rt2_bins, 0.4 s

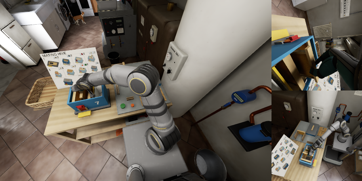R 465 411 177, 56 3 -83, -1 100 3, 6, tips 13 25 104, 13 51 106, 5 37 54. Base. Camera 10 142 694, 56 -14 -82, -24 -97 0

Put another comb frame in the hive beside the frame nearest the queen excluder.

0 129 128 108 128 128 128 255 128 128 128 128 128 128 128 128 128 128 128 128
